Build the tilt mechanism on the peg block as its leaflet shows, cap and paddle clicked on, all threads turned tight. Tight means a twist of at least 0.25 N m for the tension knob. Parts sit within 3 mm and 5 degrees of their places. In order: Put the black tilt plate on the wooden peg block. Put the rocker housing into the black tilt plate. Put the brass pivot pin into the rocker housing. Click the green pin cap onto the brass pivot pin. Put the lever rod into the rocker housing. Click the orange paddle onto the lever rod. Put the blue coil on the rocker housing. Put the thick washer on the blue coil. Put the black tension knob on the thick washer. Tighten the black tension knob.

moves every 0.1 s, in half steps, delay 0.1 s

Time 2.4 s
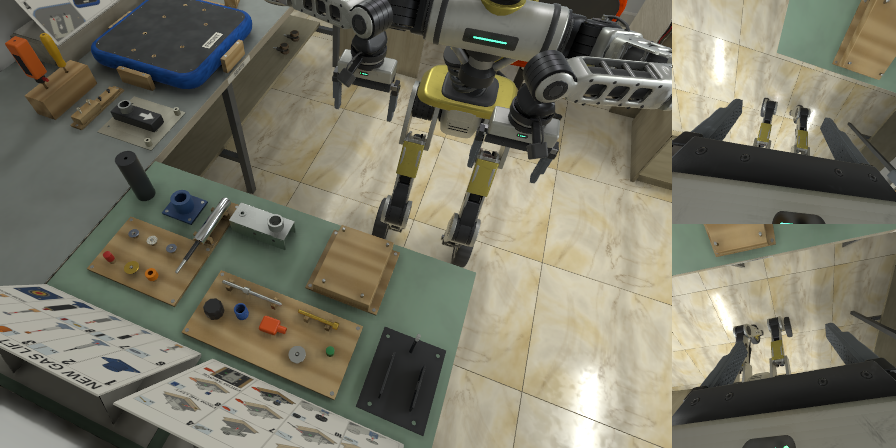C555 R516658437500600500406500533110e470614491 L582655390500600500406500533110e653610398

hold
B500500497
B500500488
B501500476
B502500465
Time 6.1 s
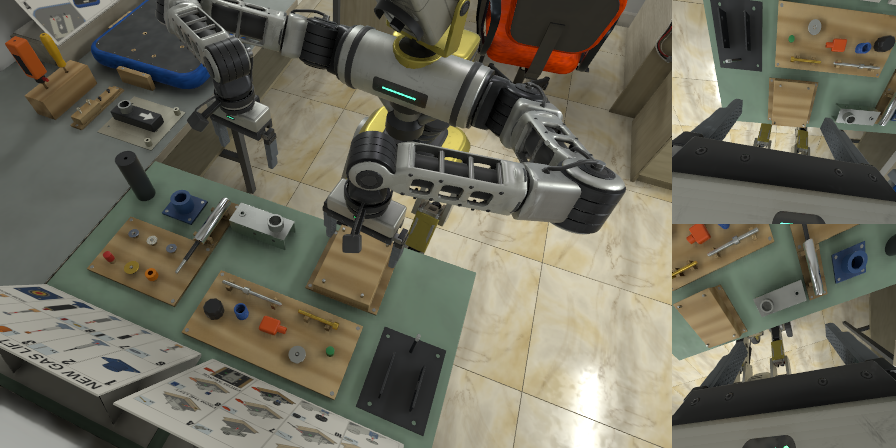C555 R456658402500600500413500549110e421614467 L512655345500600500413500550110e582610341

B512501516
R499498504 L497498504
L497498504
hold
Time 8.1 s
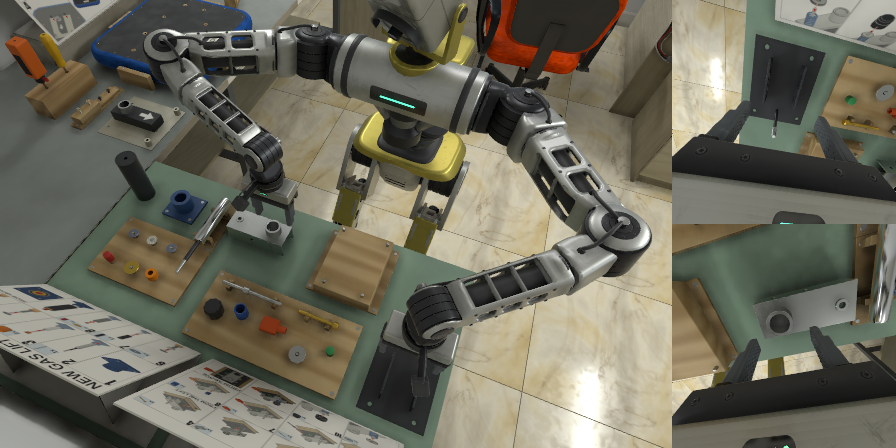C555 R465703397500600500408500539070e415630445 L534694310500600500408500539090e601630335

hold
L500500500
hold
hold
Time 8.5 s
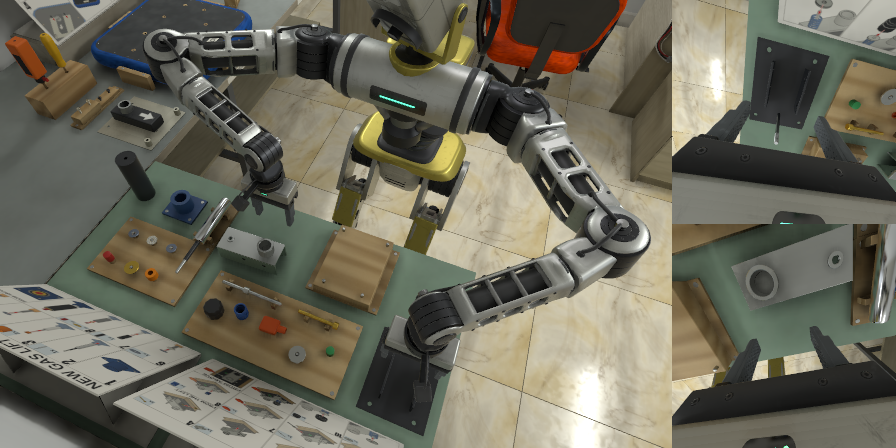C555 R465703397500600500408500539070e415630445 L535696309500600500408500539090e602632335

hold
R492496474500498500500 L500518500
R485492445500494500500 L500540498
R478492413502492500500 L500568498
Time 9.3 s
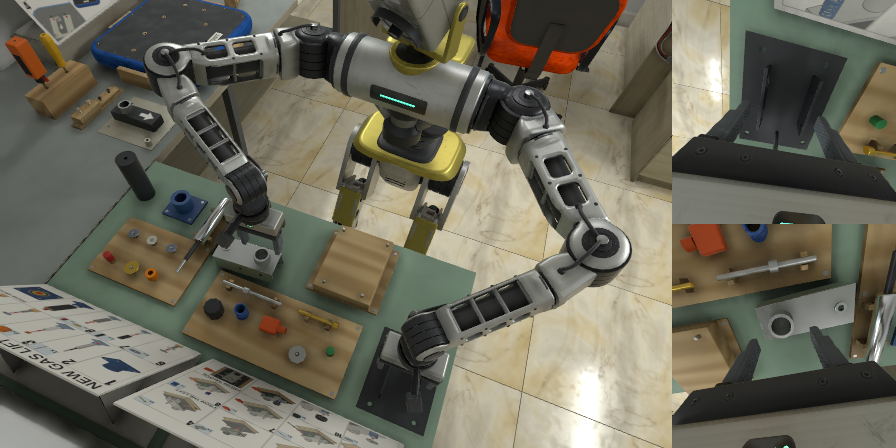C555 R459702375500600501406500534070e419629432 L535715309500600500408500539090e599638334

L500528500
L500512500
L500506500500500500460
L498502500500500500460
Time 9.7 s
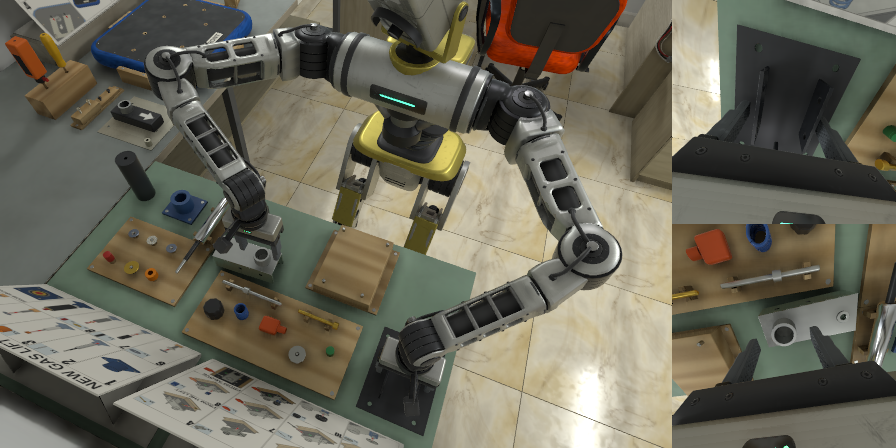C555 R458703373500600500406500533070e419629431 L535721309500600500408500539090e598642334

L500500500500500500460
L500500500500500500490
L500500500500500500490
L500500500500500500490
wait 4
R500510500 L500490502
R500520500 L499478506
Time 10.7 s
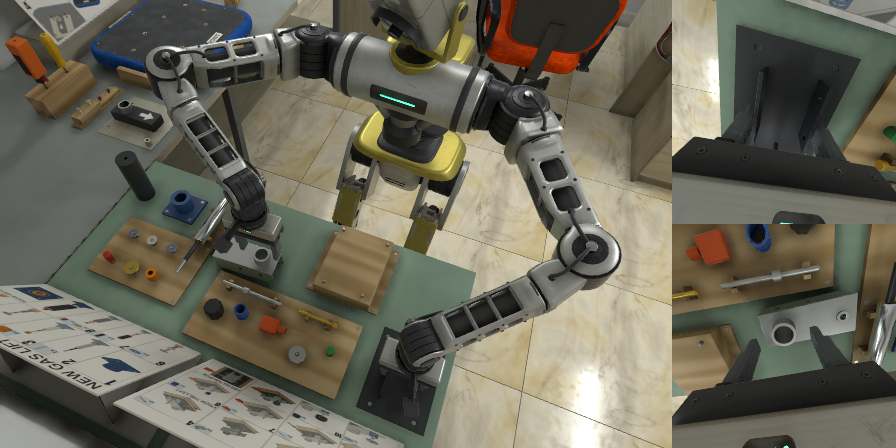C555 R458703373500600500406500533070e419629431 L535721309500600500408500539069e598642334

R500528500 L494454523
R500530500 L491436545
R502528502 L487430569
R500520502 L486438587
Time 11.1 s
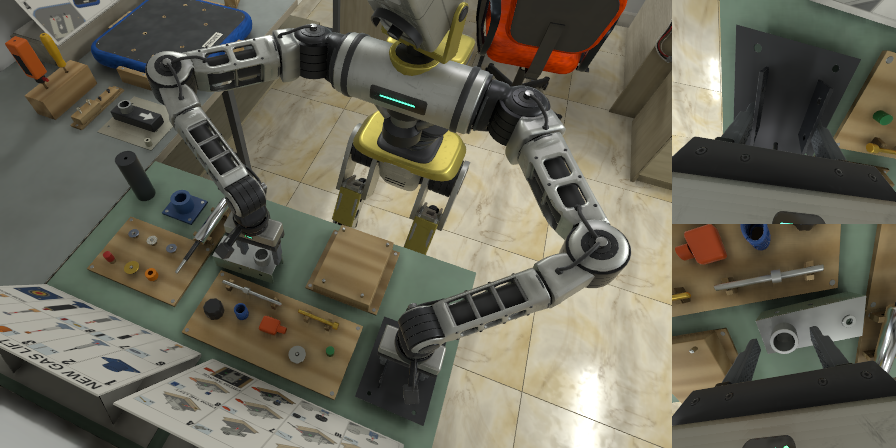C555 R458708373500600500406500533070e419632430 L534714314500600500408500539069e600639334

R500512500 L482450600
R500506500500500498460 L479462604e492478499
R500502500500500500460 L477470606e478482496
R500500502500500500460 L476478608e468490495
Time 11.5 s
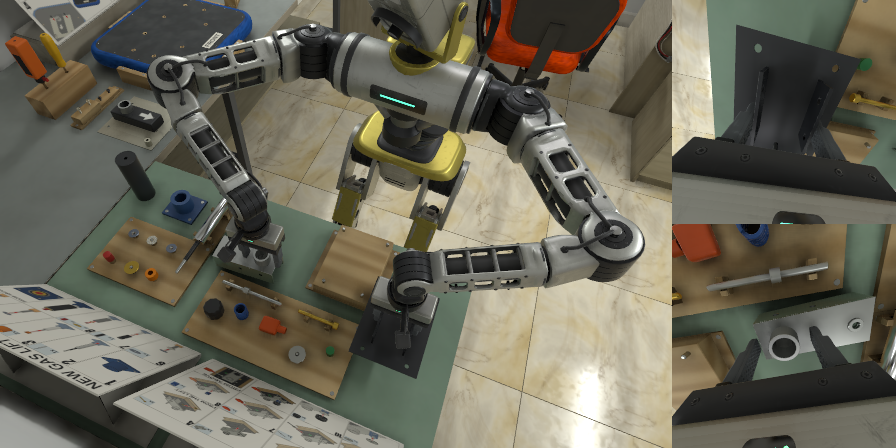C555 R459712373500600500406500533056e420634429 L530703334500600500408500539069e601634334

R500500502500500500490 L474486607e456492495
R500500500500500500490e500494498 L475496601e448500496
R500500500500500500490 L479502578e454504497
L483504552e464502498
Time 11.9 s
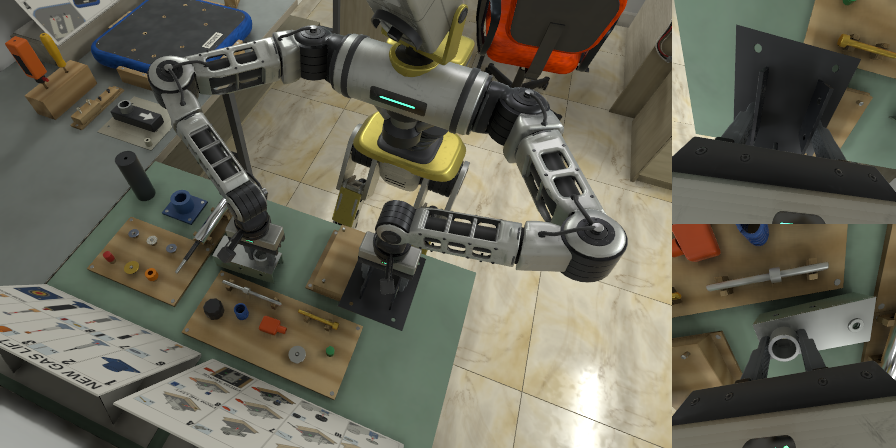C555 R458712373500600500406500533038e420634429 L525701356500600500408501539069e592633333

L492502525e482500499
L497498508e492496501
Le500498500
L500496500
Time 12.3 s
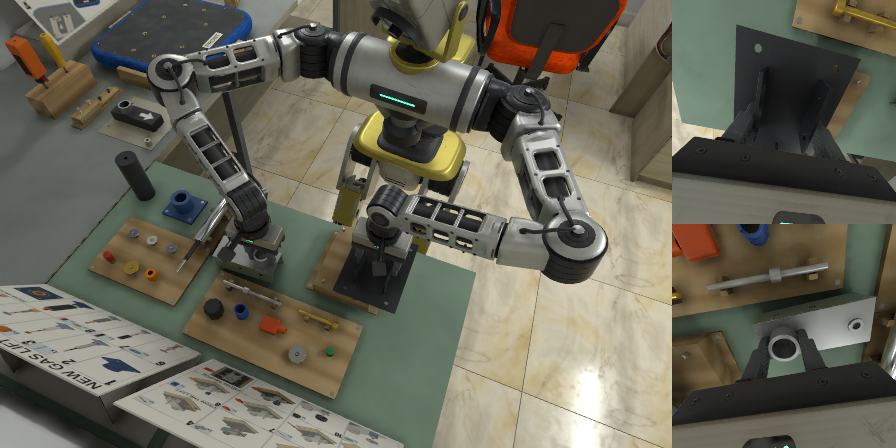C555 R458712373500600500406500533038e420633429 L523702363500600500408500539069e587633333

hold
hold
hold
R500490500 L491496507
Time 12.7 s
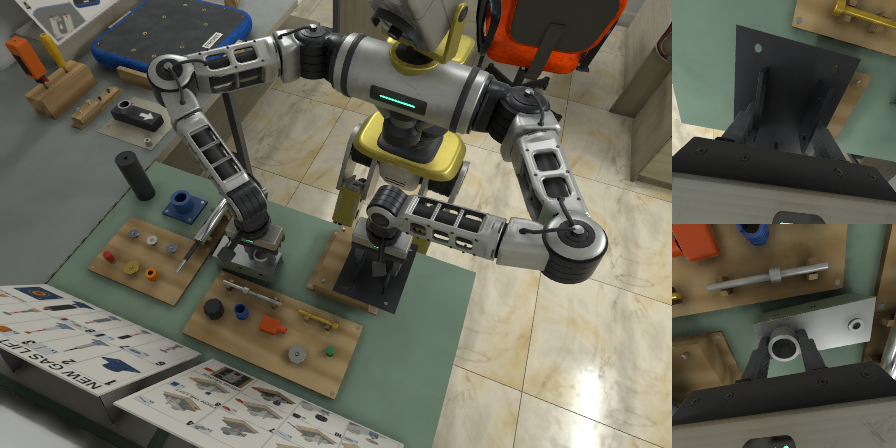C555 R458712373500600500406500533038e420633429 L523702363500600500408500539069e587633333

R500478500 L479498515
R498454500 L466498525
R500436500 L457500529
R500434500 L457504529
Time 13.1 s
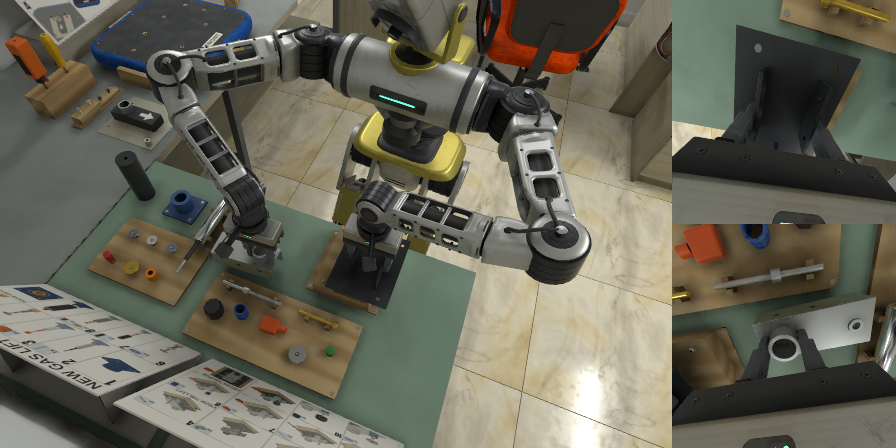C555 R458706373501600500406501533038e419631430 L518703367501600500408500539069e581634333

R500450502 L464510524
R500472500 L479516515
L493522507
L500522502
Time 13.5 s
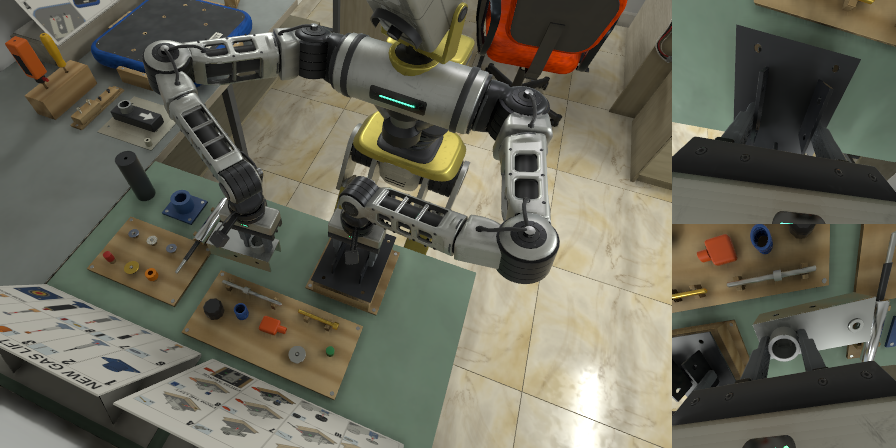C555 R458698373501600500406501533038e419627432 L511706371500600500408500539069e572636335

L500518500
L500512500
L500508500
hold
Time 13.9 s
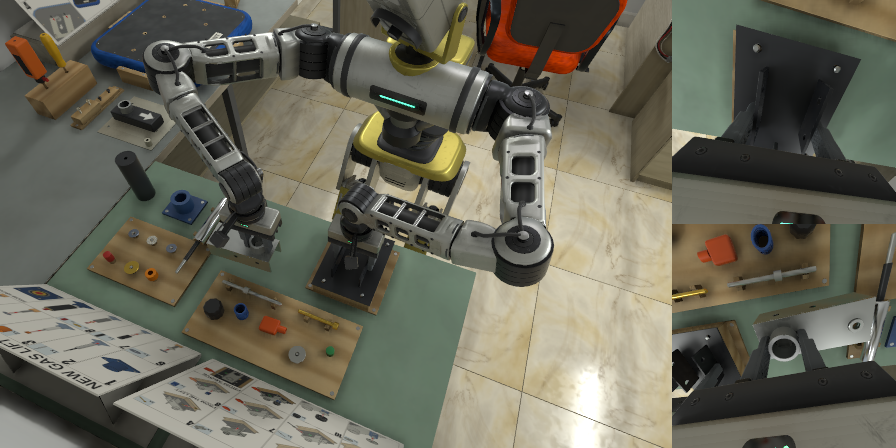C555 R458698373501600500406501533038e419627432 L511711371500600500408500539069e571639335

L500498500
hold
hold
L500502500500500500516
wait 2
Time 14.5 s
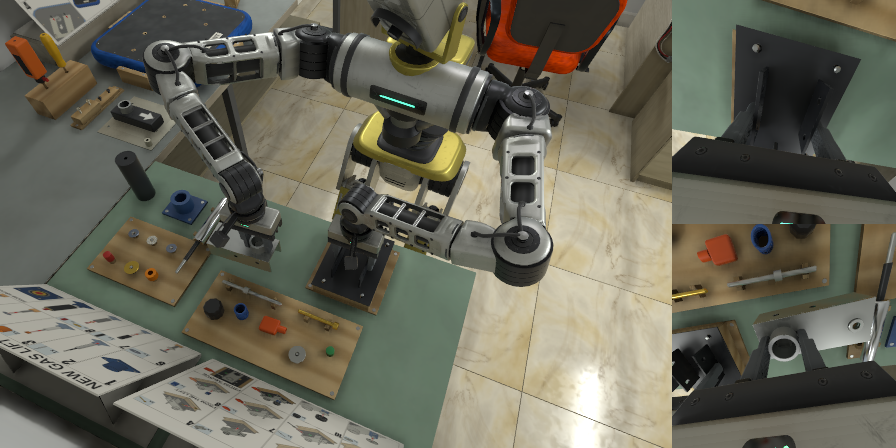C555 R458698373501600500406501533038e419627432 L511711371500600500408500539083e571639335

hold
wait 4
L500494500
L500484500
L500468500500498500500
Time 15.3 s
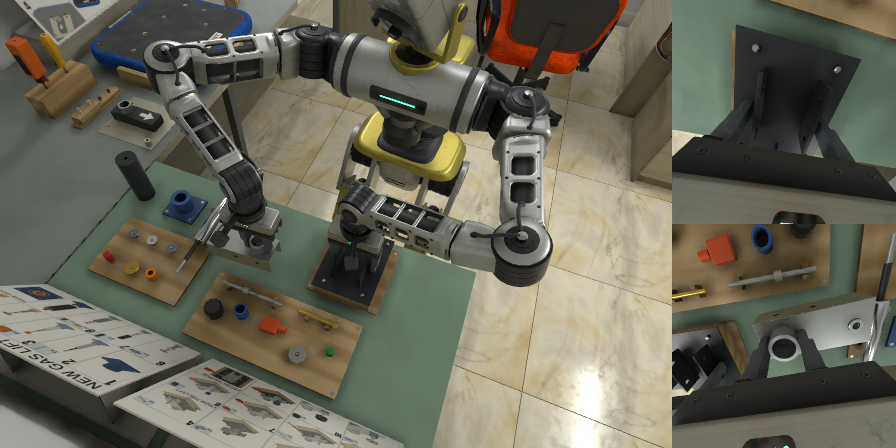C555 R458698373501600500406501533038e419627432 L511711371500600500408500539085e571639335

L500450498502492498500
R504490501502504502500 L500442486511478498500
R512482498502514502500 L497442469521458495500
R525470494500530502500 L494454450529438495460
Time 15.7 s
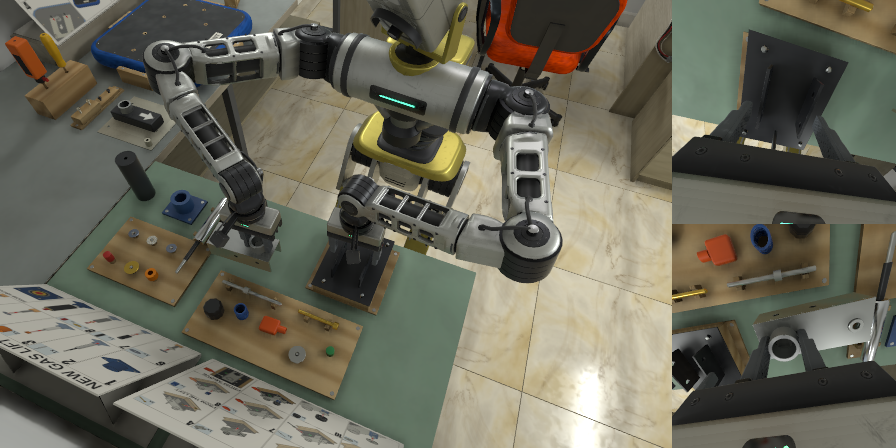C555 R459697373501600501406500534038e419627432 L511701370501600503405500532085e573635334

R537458494500546502500e504490490 L491470434535426498460e550504494
R546448493500556502500e516466476 L486488423538422504460
R550446490500558502500e524458467 L483500418537422508472
R551446488500560502500e523460469 L483516420534422514500
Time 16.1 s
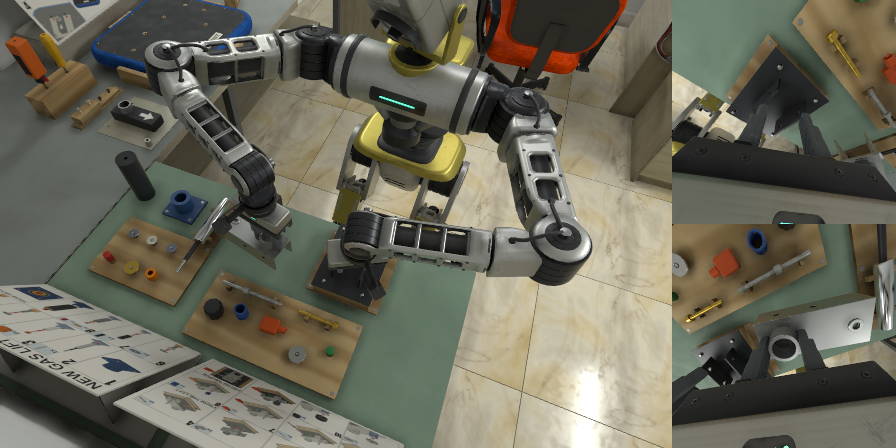C555 R466690372500600500421500561038e422623428 L509694357494596528402499481044e584636333

R552450490502562500500e525466470 L480532424531420519500
R554448491500562500500e530464468 L481546432529422523500
R556450491500560502500e531464469 L483558444524424526500
R556454491500560502500e536462467 L486558461518434525500
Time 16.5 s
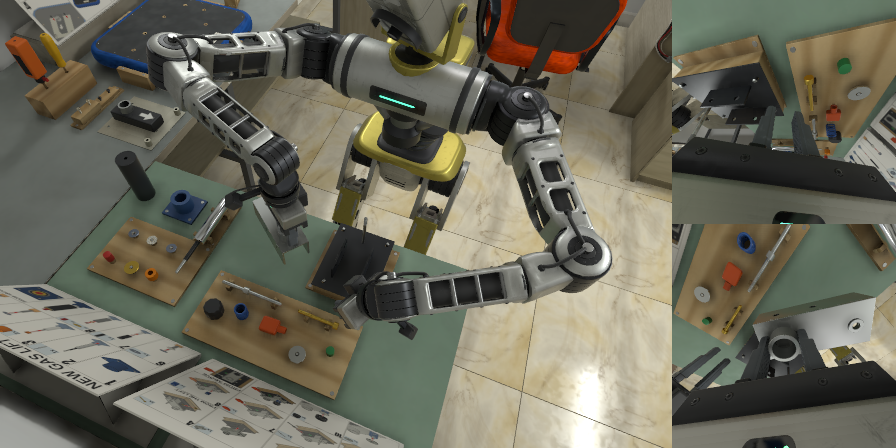C555 R477679370500600500457500590038e427615421 L505700340462584538429500429024e595645334

R558458489502562500500e540462468 L489546478511452520500
R561462488500562500500e542464468 L493528491506472513500
R565468488500560500500e546468467 L498512498501488506500
R567484489500556500500e548474465
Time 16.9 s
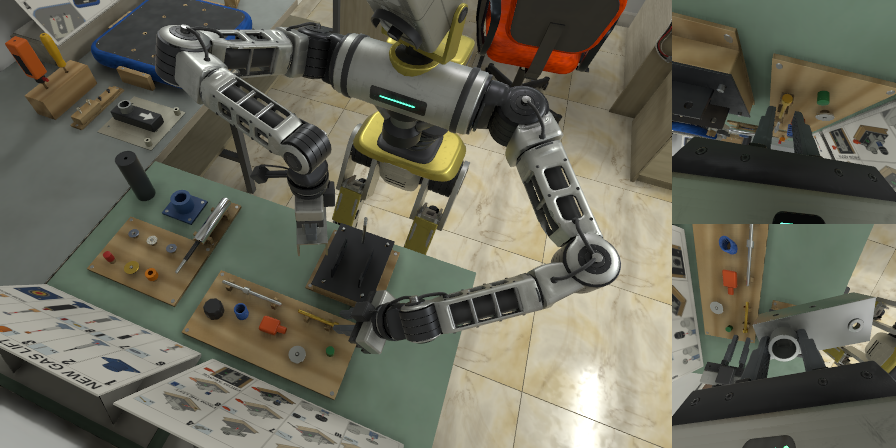C555 R490670367500600500501500600038e435608414 L502710334438574528460501408024e604653337

R569506489502548500500e551482462 L500500502500500500500
R560532490502534500500
R548558492500518500500
R529566495500508500500
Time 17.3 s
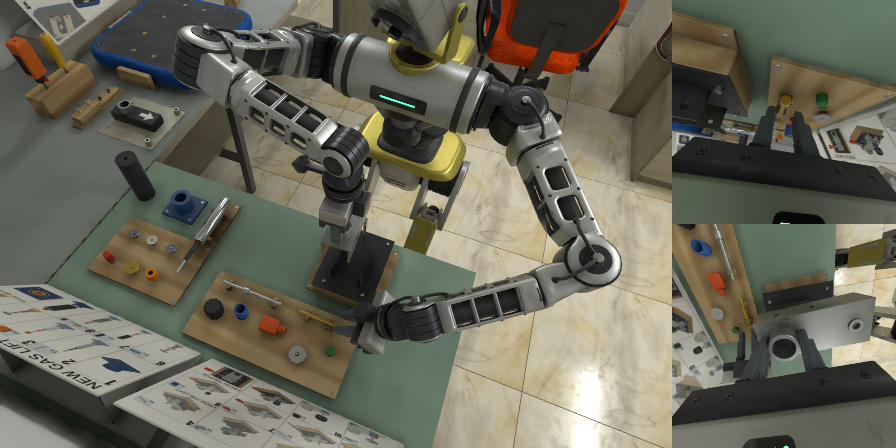C555 R504672365499600500535500593038e446604405 L502710334437573527461500408024e605653337

R514554500
R506532501
R502512500
hold
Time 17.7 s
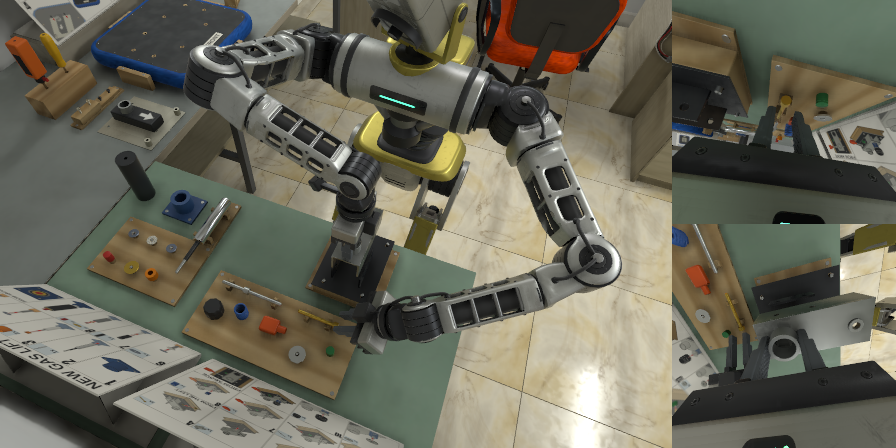C555 R508683364499600500539501592038e450609400 L502711334437573527461500408024e605653337

R500496502502500498500
R500496502
hold
R498500500500500498500 L500504500
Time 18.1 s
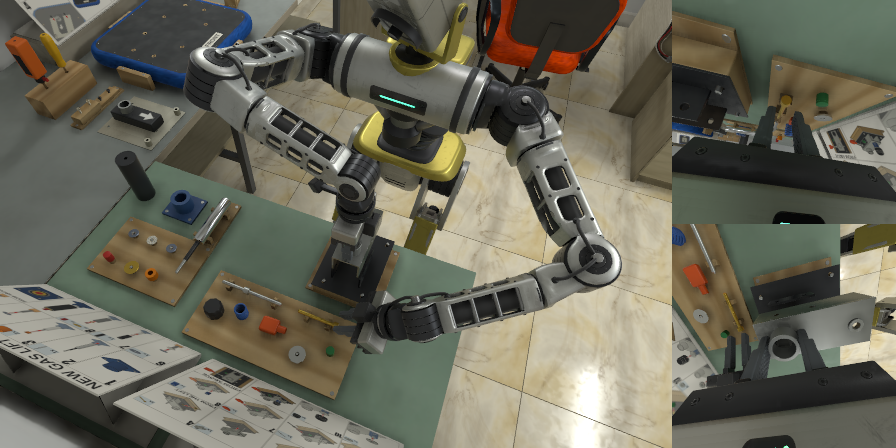C555 R508684364500600500539500592038e449610400 L502710334437573527461500408024e605653337

R498508502 L496512501
R498514502501502496500 L494522501
R498518502501502494500 L496530501
R498518502501502492500 L498530502
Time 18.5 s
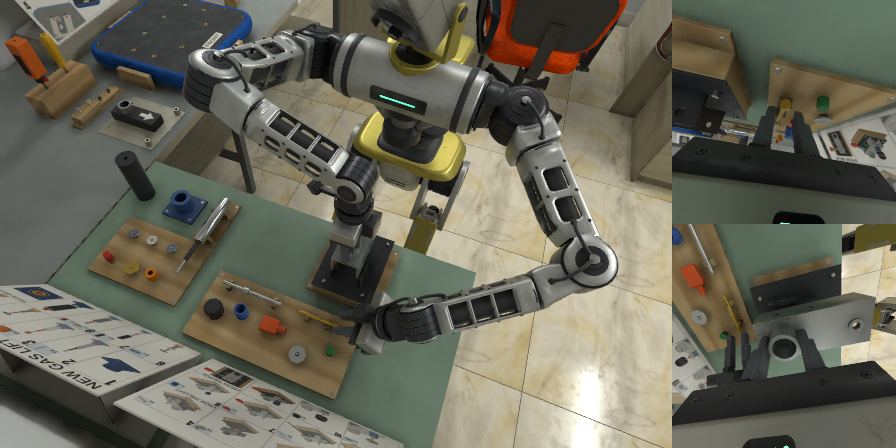C555 R508686364501600500539500592038e448611400 L501713334437573527461500408024e603654337

R500516502504500490500 L500524502
R500510502 L500516500
R500506500501500496500 L500510500
R500504500500500500500 L500504500500500500476
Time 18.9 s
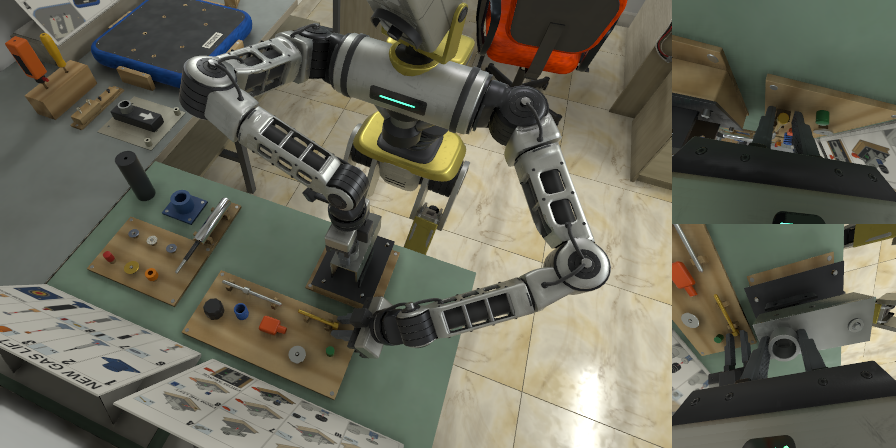C555 R507690364506600501540497592038e446614401 L501718335437573527461500408024e602657338

R500500502503502505500
R500498502
R500498500503500505500
R498500500503500505500
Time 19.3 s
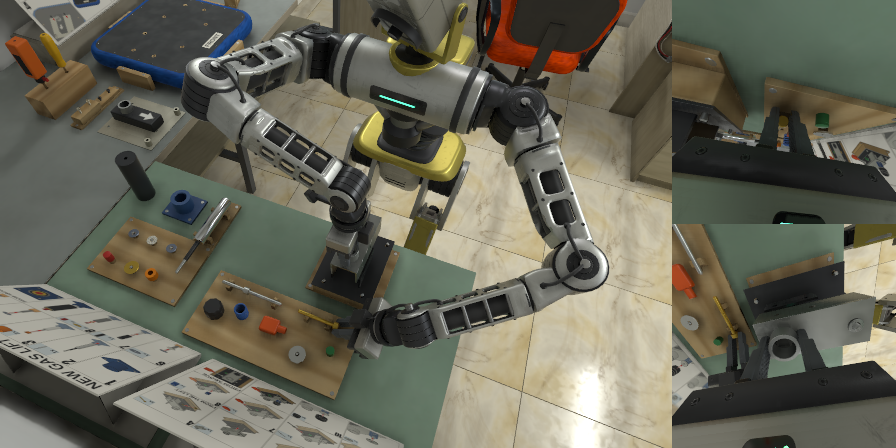C555 R508691364504600501541497591038e447614400 L501719334437573527461500408015e602657338

hold
R500500502502500502500
R500500502500498502500
R500500502
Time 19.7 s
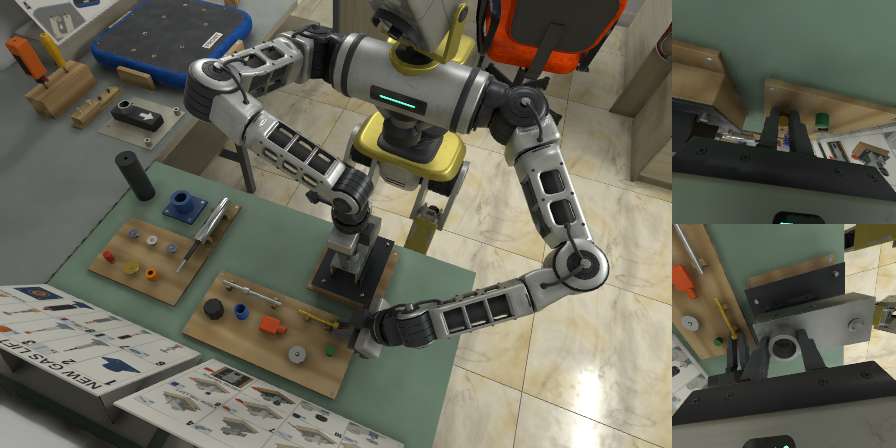C555 R508691364502600502540497591038e448614399 L501719334437573527461500408015e602657338

R500500500498498502500
R502500500
hold
hold
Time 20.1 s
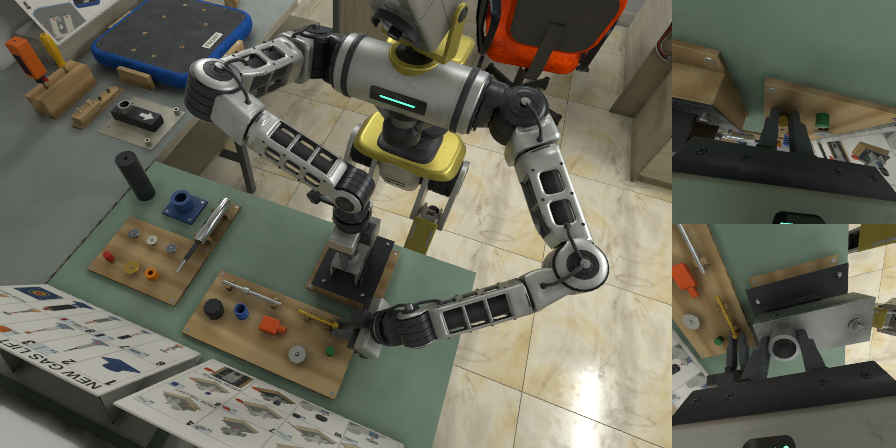C555 R508692364501600500539500592038e449614399 L501719334438573527461500408015e602657338

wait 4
R500496502
hold
hold
hold
R502502500 L500490500
R502508500 L500478500
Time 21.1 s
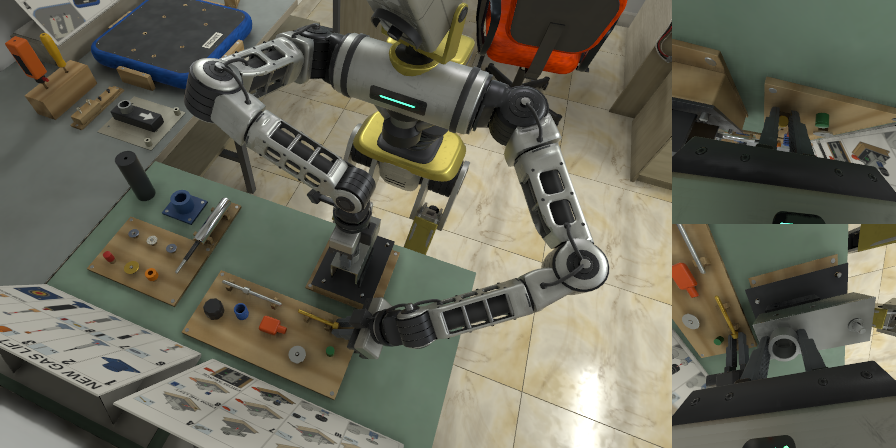C555 R508692364501600500539500592038e448614399 L501719334438573527461500408015e602657338

R500516502 L500456500
R500522502 L500442500
R500526500 L500442500
R500526500e507508493 L500456500
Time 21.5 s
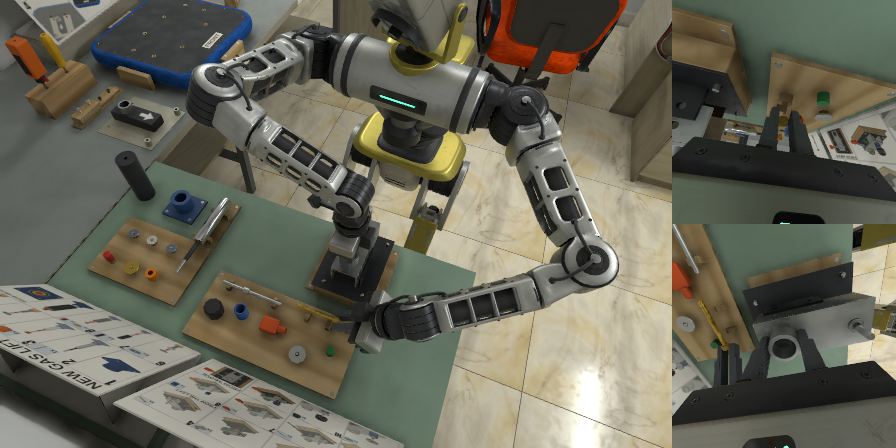C555 R508697364501600500539500592038e449616398 L501709334437573526461500408015e604654337

R500520500 L500476502
R502510500
R500504500
R500498500 L500500500
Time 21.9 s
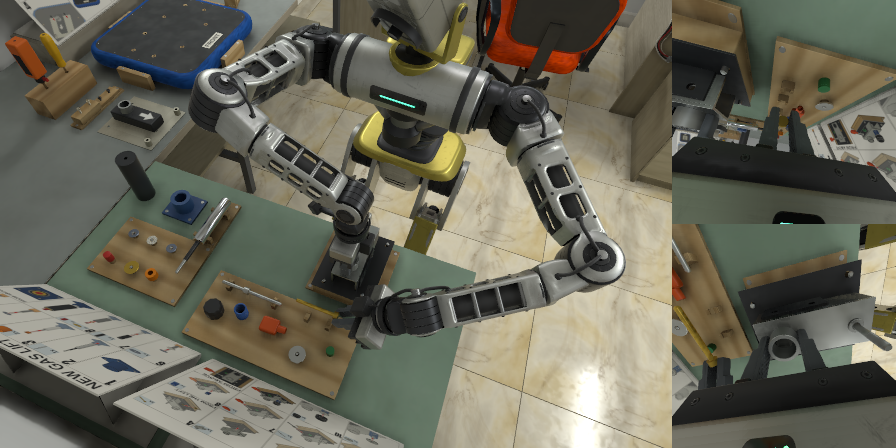C555 R508701364501600500539500592038e450618397 L501705335438573527461500408015e604651337

hold
R500498502
R500502502500500500518
hold
hold
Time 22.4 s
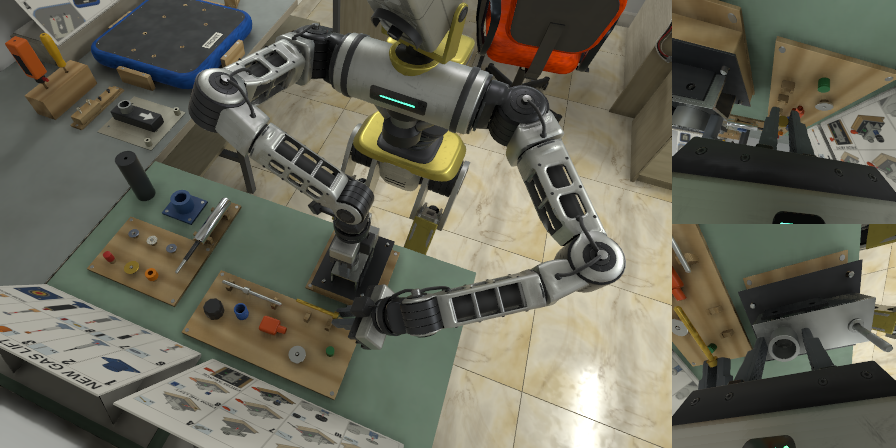C555 R508701364500600499539500592056e450618397 L501705335437573527461500408015e604651337

R500500500
hold
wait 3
R500498500
R500490500
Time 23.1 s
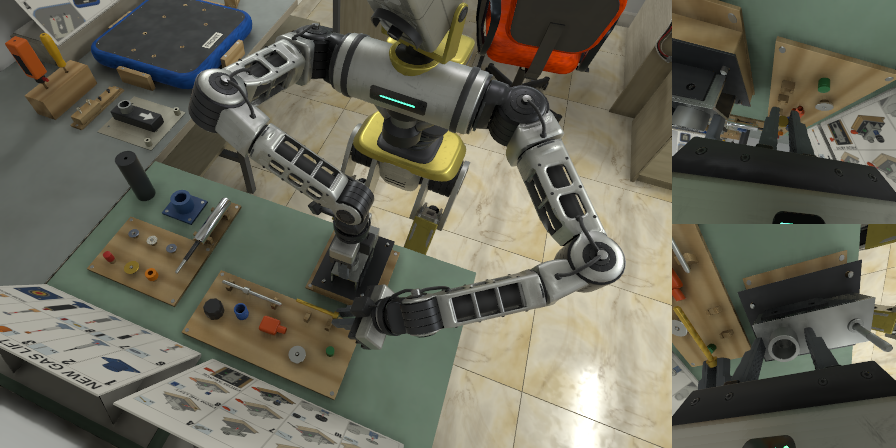C555 R508701364501600500539500592056e450618397 L501705335437573527461500408015e604651337

R498478500500498502500
R494458499500490502500
R484444497501476504500 L502496500
R460442496502456511500 L510486504
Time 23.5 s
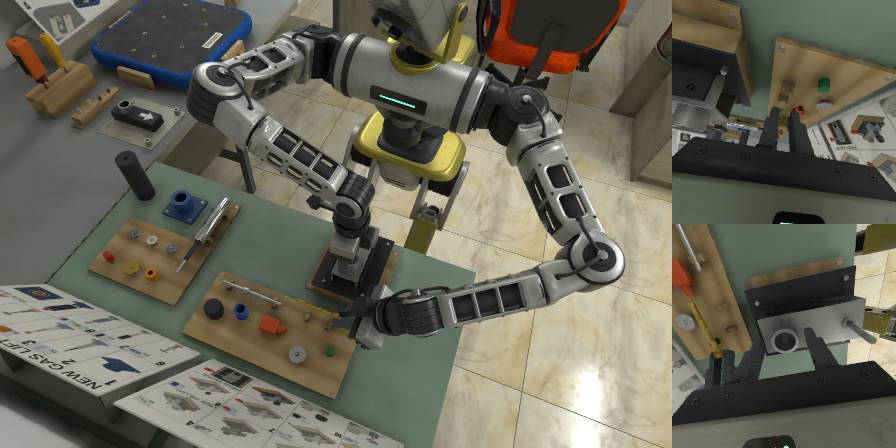C555 R507695364500600500534500594056e449615398 L501705335437573527461500408015e604651337

R437448490502438514500 L521472508
R417462484501426516500 L544462515
R412476483499424518500 L567458525
R427488486499440516500 L588468535
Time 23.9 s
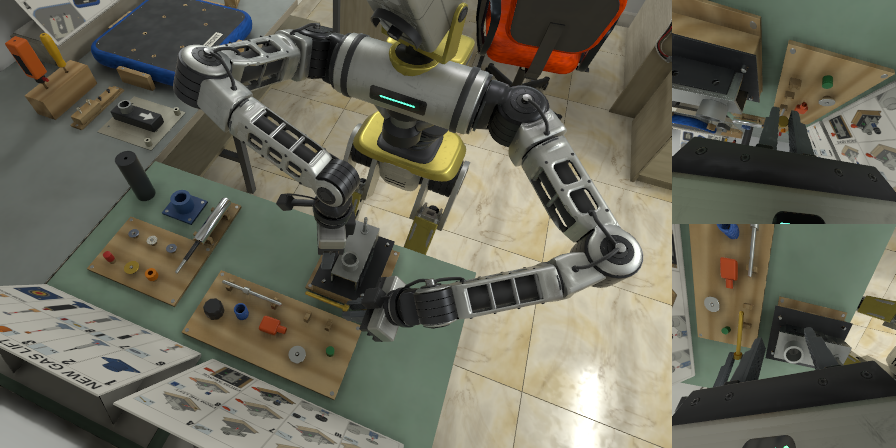C555 R492685362489599498488501599056e444611404 L508698337437573526461500408015e610648338

R451494492498460510500 L599480540
R474498496499478506500 L602496545
L599506549
L595520554
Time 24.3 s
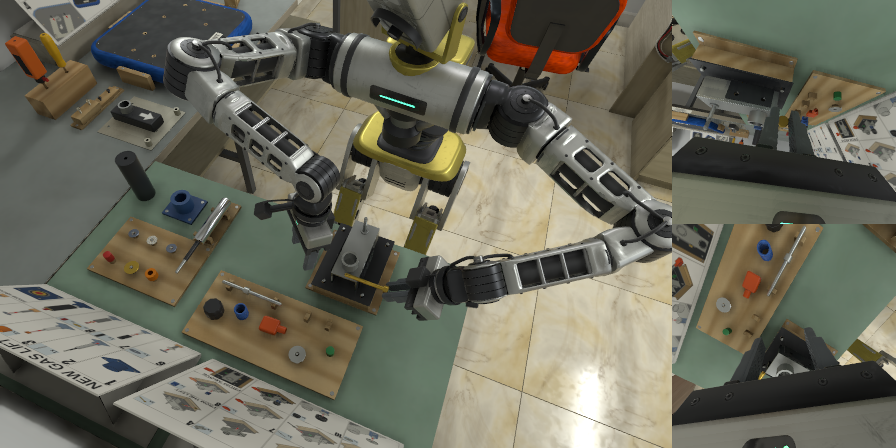C555 R483684360484599494462500592056e439611408 L529695346437573526462500408015e630644347

L582532556
L556542554
L528548549
L506544537
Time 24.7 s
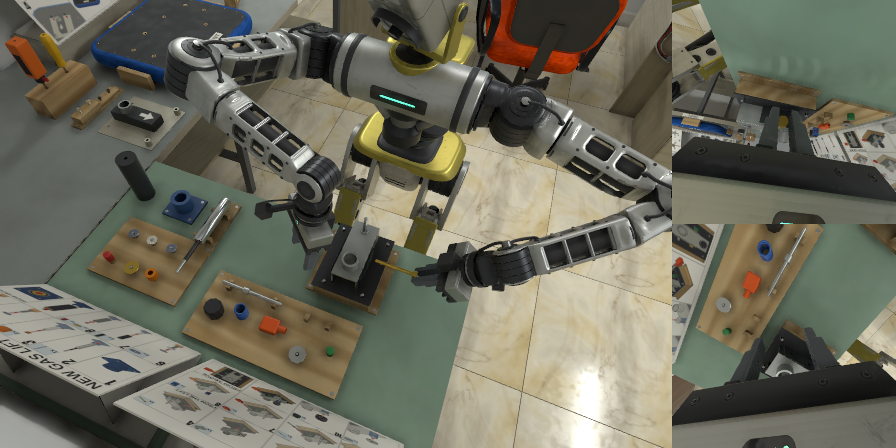C555 R483684360484598494462500593056e439611408 L544702357437573526461500408015e645642360

L494532523
L492516511
hold
hold
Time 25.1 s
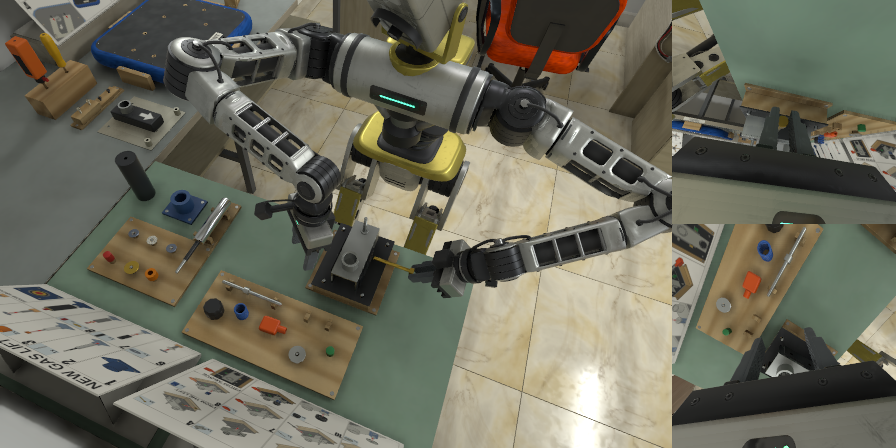C555 R483684360484598494462500593056e439611408 L543708362437573527461500408015e644643360

hold
R507512483 L500500500
R514526462500500500472 L498502502
R525544435e545530451 L496502501
R532560416e560540441 L493500503
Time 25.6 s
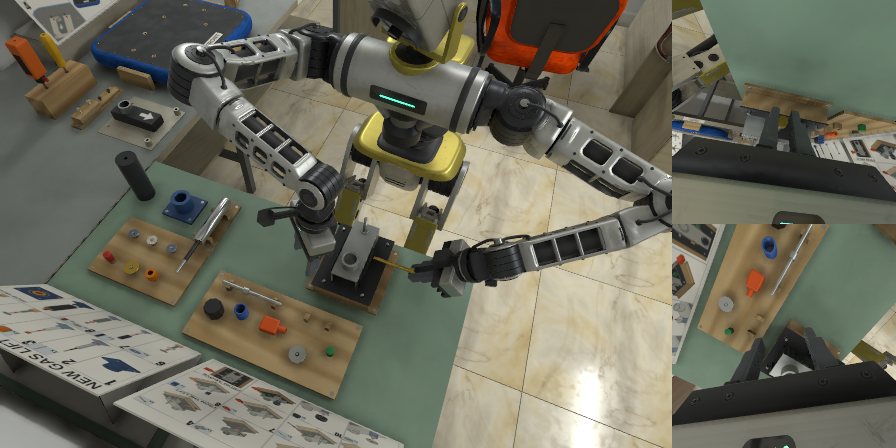C555 R485686356484598494462500593048e441613405 L543708362437573527461500408015e644644360

R538568407 L489500504
R538572405 L483500507
R535574408 L472500512e481506479
R532574414 L465500515e474508473
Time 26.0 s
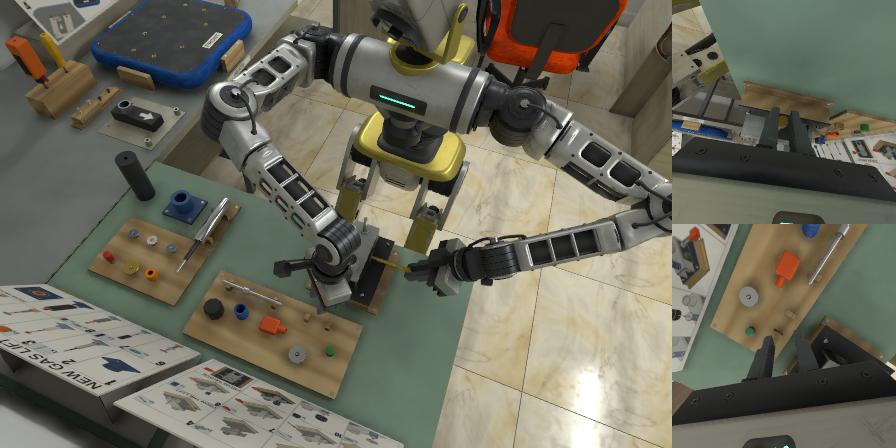C555 R492700337484599495463499593028e456624392 L541708363438573527461500408015e642645358

R525560435 L459498518e470512471
R517544458 L456498519e462516470
R508522479 L461500518e464512472
R501508494 L467500515e469514479
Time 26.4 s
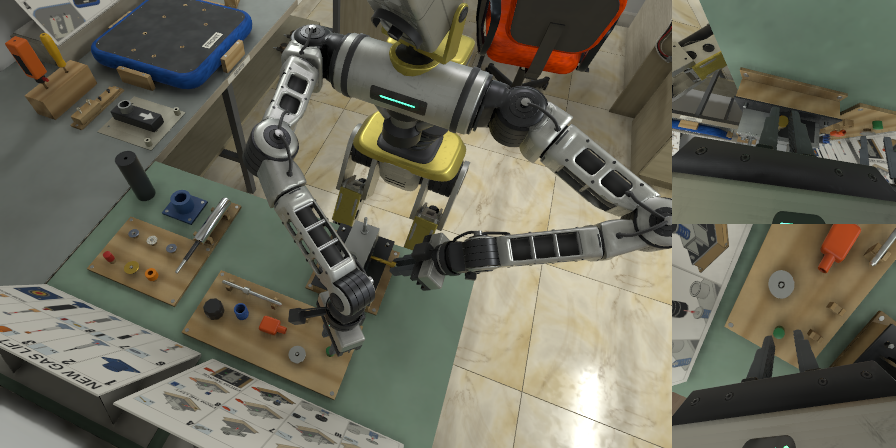C555 R498713323484599494462499593028e472637386 L532708366438573527461500408015e636647352

L472500512e475510482
L476500510e480512487
L478498509e480506487
L481500507e480508489
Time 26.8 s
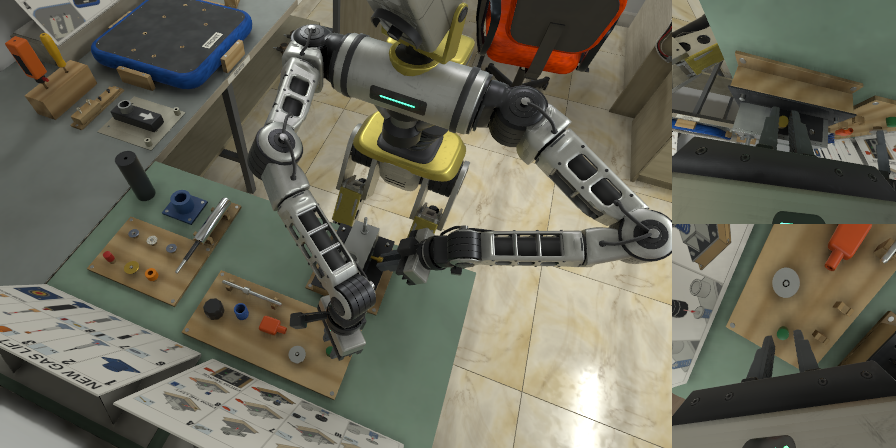C555 R498714322484598494462500593028e473638386 L526708369437573527461500408015e630650348

L485500506
L491500505
hold
hold
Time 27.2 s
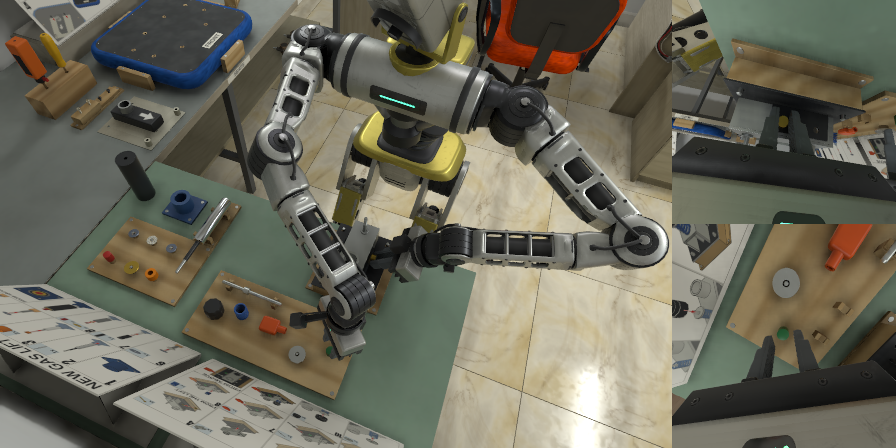C555 R498714322484598494462500593028e473638386 L523708371438573527461500408015e626651346

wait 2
R500500498
hold
R500502498
hold
